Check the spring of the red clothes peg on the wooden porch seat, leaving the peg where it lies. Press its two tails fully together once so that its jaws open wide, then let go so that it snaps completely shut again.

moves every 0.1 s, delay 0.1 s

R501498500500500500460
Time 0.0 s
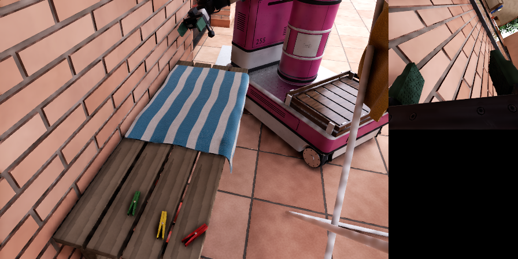C540 R493605542459528413577459450094e536582589

R502499498501500501460
R504500494502499502460
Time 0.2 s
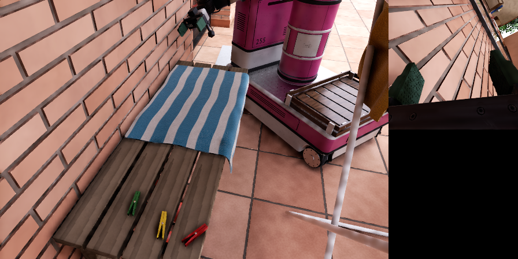C540 R493605542459528413577459450086e536582589

R507501487505499505469
R511502480509498508500
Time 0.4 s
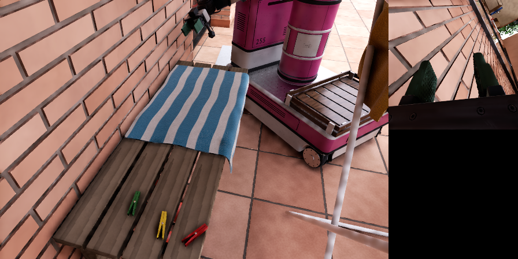C540 R494606540459529414578462450054e536582588

R516503472512497511500
R519505464515495514500
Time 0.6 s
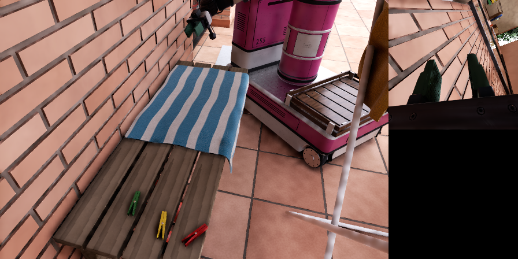C540 R497607535458533415581472449040e539582584

R523506457518494516500
R525506452520492517500
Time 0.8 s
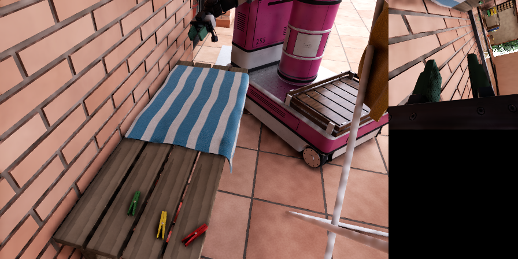C540 R501608527458538418585487450040e542581577

R525506449520491518500
R524506448520490518500
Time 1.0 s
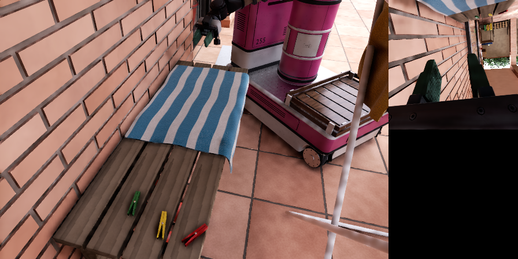C540 R506610516457545422589506454040e547579567

R524506448521489517500
R523505447521488517500
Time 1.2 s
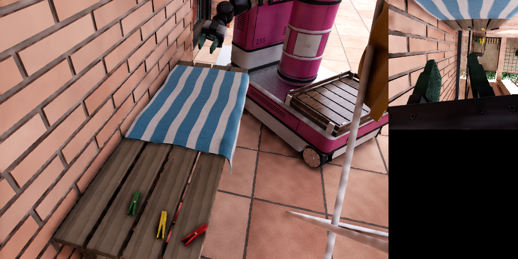C540 R511612505456551426590524463040e552578556

R522505446520487516500
R521505446519486515500
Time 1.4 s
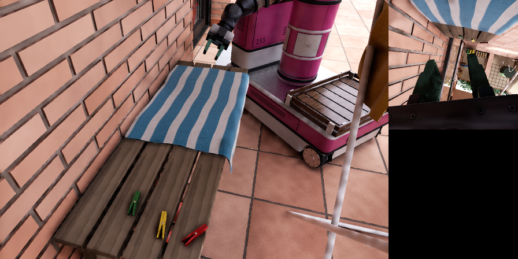C540 R516613493456557430588540476040e556577545

R519505446519485514500
R518505445519485514500
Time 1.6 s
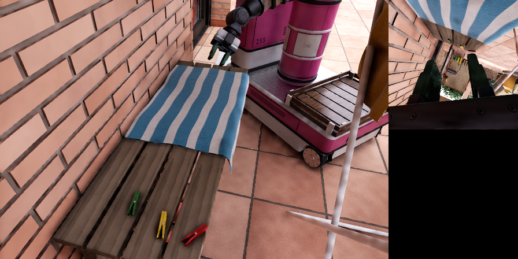C540 R521615482456561434585552492040e559577533

R516505443519485514500
R515505443518484513500
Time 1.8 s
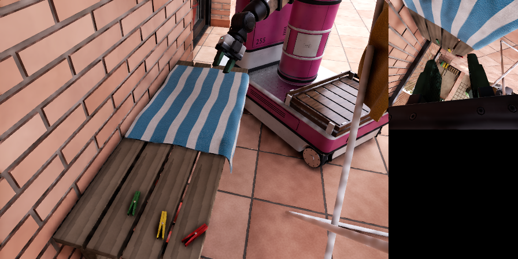C540 R524616470457566439579561510040e561576521

R513506443518483513500
R511506443518482512500
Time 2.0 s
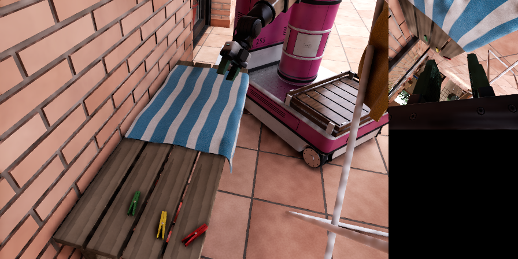C540 R527617458457570443570566527040e563576507

R509506442517482511500
R508505441517482511500
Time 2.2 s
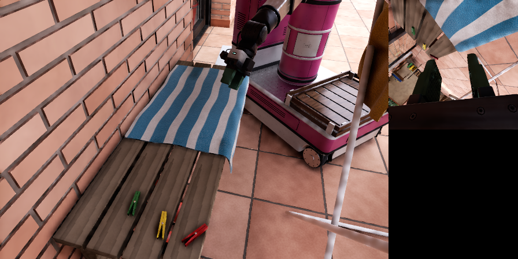C540 R529619445458574447559567545040e564576494

R506506441517481511500
R503506441516481511500
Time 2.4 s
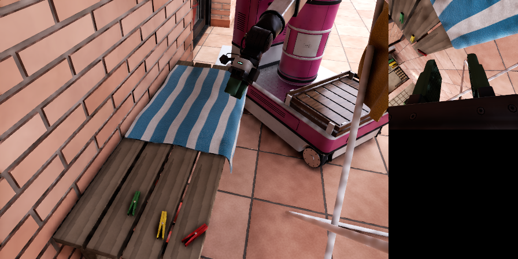C540 R531620432458577451546564561040e564577480

R500507441515480510500
R499507441515480509500
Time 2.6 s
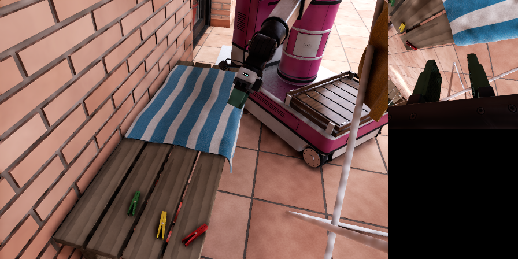C540 R531622420459579454532559574040e563577466

R496507441515480509500
R494507440514480510500
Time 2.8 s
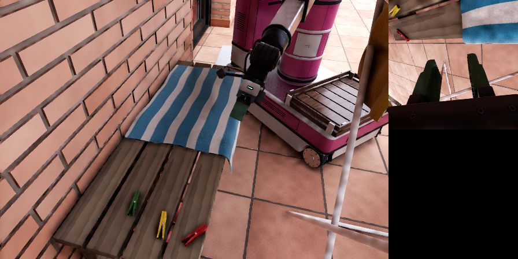C540 R531624407460581457516552584040e562578453

R491509441513480509500
R489509441513480509500
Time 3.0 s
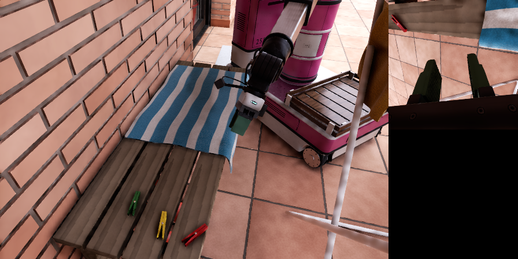C540 R529626394460583460499543590040e560580438

R486509442513480509500
R484510443513480508500
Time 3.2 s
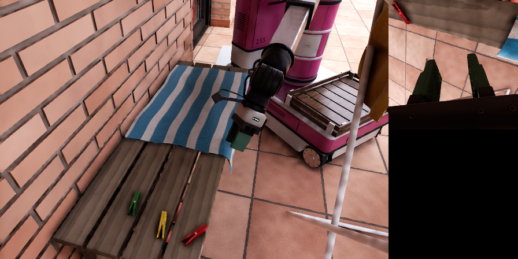C540 R526629381461584462483533593040e557582425

R483510445512480508500
R482509448511481508500
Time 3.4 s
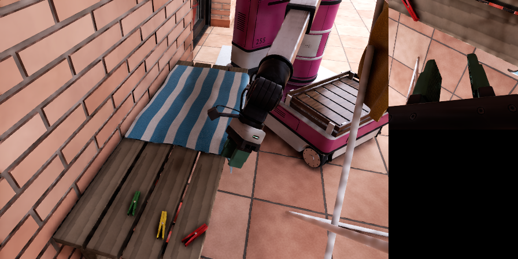C540 R522631369461585465467523592040e553584411

R482509454510483507500
R483508461508486506500
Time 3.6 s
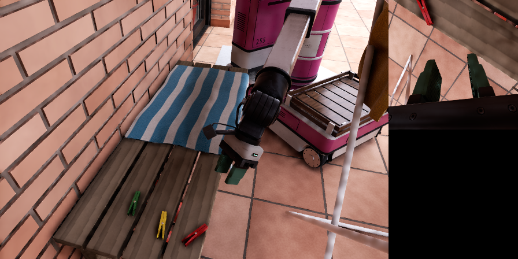C540 R519634358461586466453513588040e549586399

R486506469506488505500
R489504476505491504500
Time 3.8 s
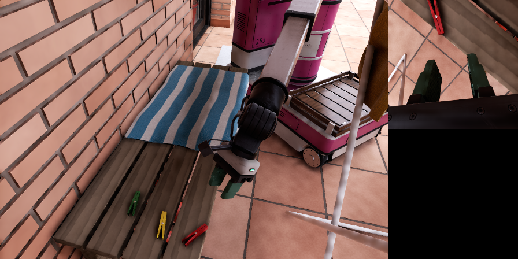C540 R515636350461586467444506583040e545588390

R492503483503494503500
R494501489502496502500
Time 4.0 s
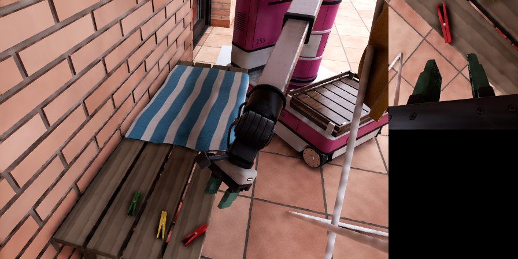C540 R513637345460586468439502579040e542589384

R497500494
hold
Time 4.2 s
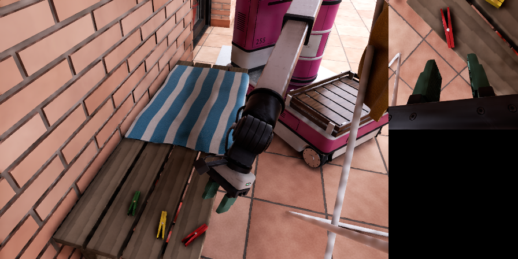C540 R511637343460586468437500578040e541590381

hold
hold
hold
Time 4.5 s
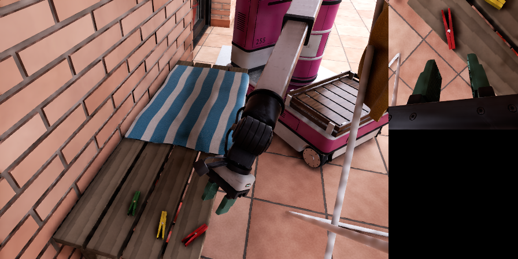C540 R511638343460586468437500578040e541590381

hold
R501497501
hold
R501497500
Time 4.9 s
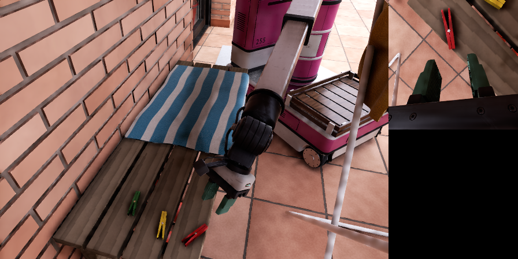C540 R512637343460586468437500578040e541590381

hold
hold
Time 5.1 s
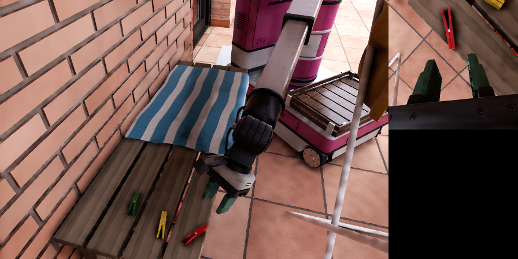C540 R512637343460586468437500578040e541590381

R495500496500499501500
R488503490499499501500
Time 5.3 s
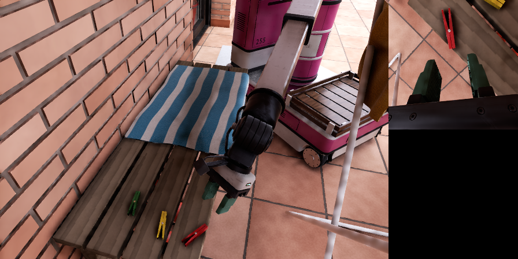C540 R511637343460586468437500578040e541590381

R480507483498500502500
R475510477498500502500
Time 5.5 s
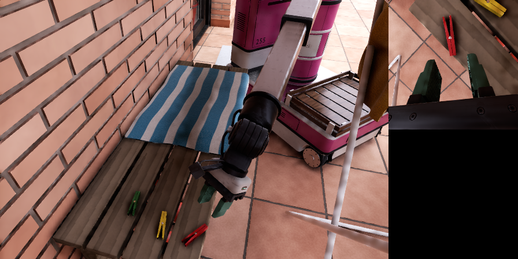C540 R508639340460585467437500577040e539591379

R473512475498499503500
R474513476498499503500
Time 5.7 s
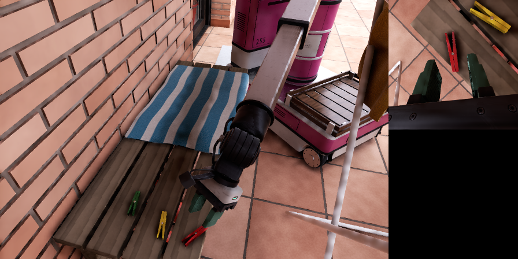C540 R502641335458584466437500577040e534594375

R478514480498499502500
R481514484498500502500
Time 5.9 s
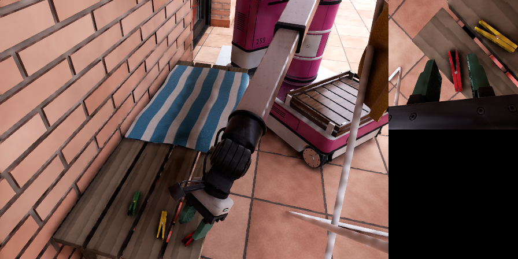C540 R497645330457583464436500577040e529597370

R486512488499500502500
R490510491
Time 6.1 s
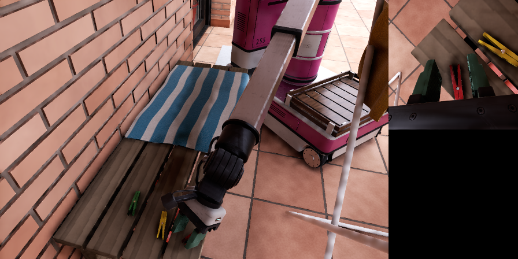C540 R493648327456582463436500577040e525601367

R493506495
R496503498499500501500
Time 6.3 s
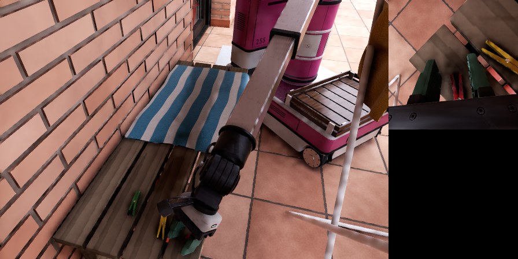C540 R491650325455582463436500577040e523604365

R499500499
hold
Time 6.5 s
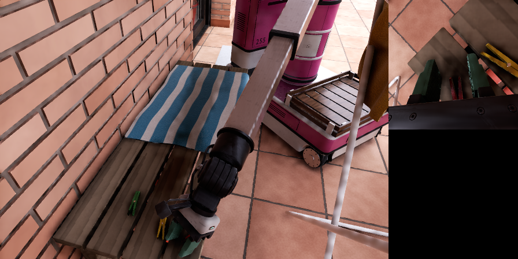C540 R490651325455581462436500577040e522605365

hold
hold
R501499500500500500460
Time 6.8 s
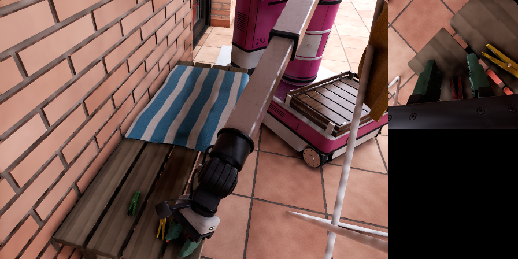C540 R490651324455581462436500577040e523605365

hold
hold
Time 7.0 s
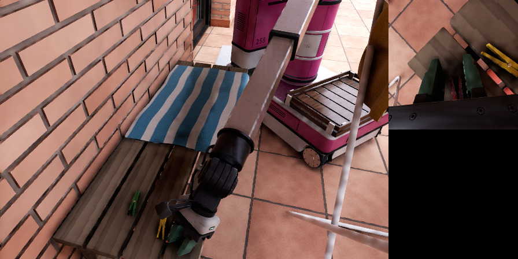C540 R490651324455581462436500577014e523605365

hold
hold
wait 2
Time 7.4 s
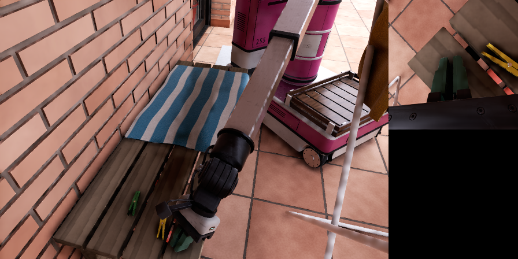C540 R490651324455581462436500577006e523605365

hold
R500498500500500500535
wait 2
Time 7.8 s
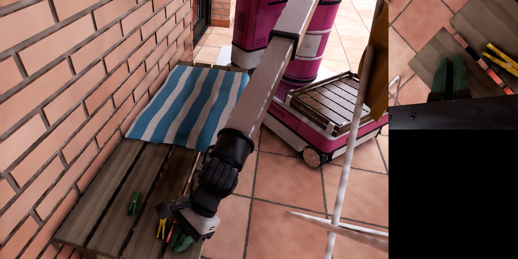C540 R490651324455581462436500577007e523605365

hold
hold
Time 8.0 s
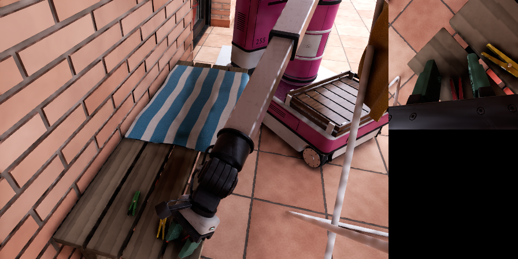C540 R490651324455581462436500577041e522605365

hold
R503492502
R506485505501500499500
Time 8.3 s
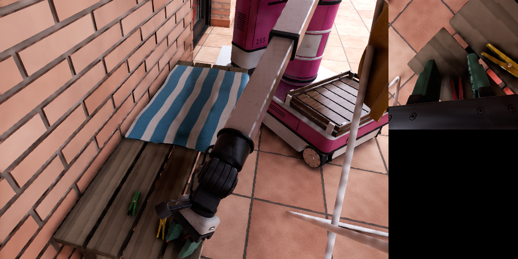C540 R490651324455581462436500577041e522605365

R515476512502500498500
R523471519502500497500
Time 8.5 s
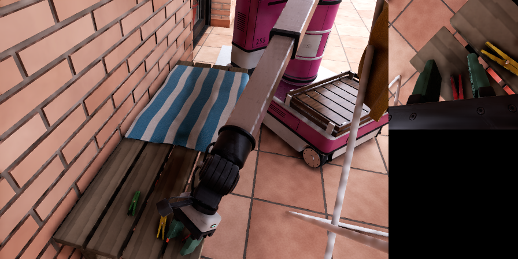C540 R491649325455581463436500577041e523603365

R531470526502500497500
R535473529503500497500
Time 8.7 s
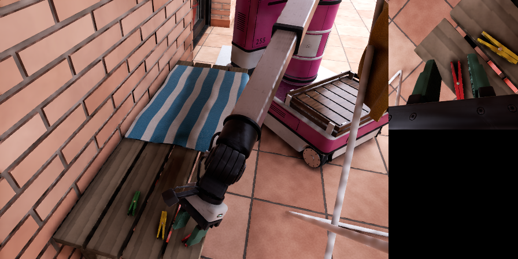C540 R496643329457583464436500577041e527596369

R536477529503500497500
R533481527502500497500
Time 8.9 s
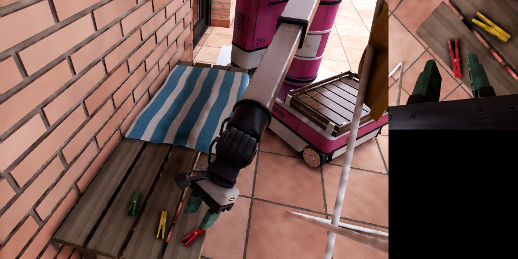C540 R503637336459585466436500577041e533590374

R525487520502500498500
R515492513
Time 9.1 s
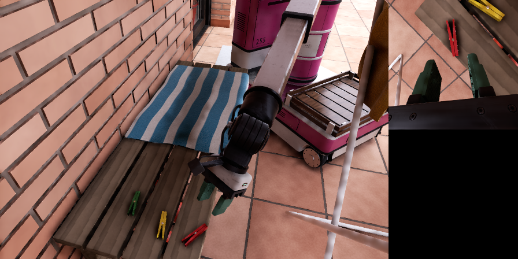C540 R510633341461586467436500577041e539586380

R507496506
hold
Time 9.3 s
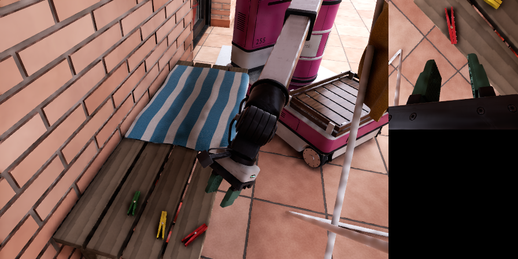C540 R514632344462587468436500577041e543584382

hold
hold
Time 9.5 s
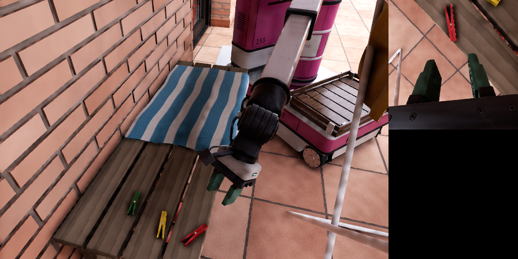C540 R515631345462587468436500577041e543584383

hold
hold
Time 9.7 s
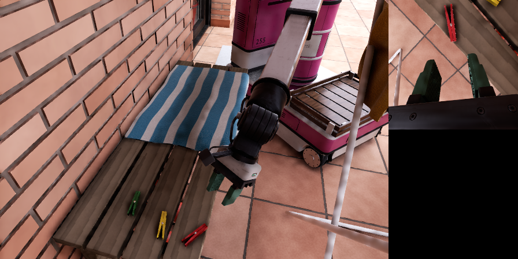C540 R515632345462587468436500577041e543584383

hold
hold
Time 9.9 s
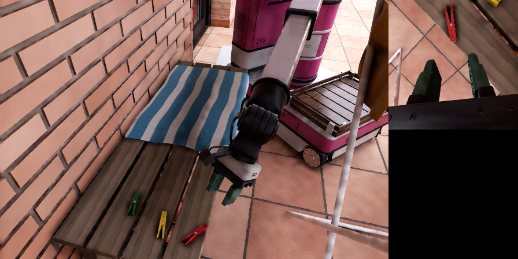C540 R515632345462587468436500577041e543584383

hold
hold
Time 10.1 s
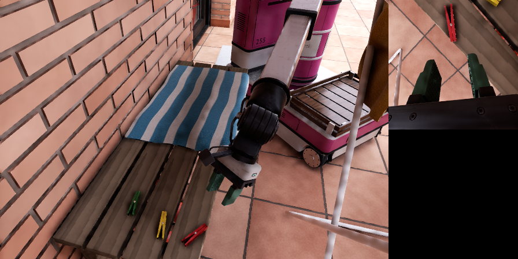C540 R515632345462587468436500577041e543584383

done
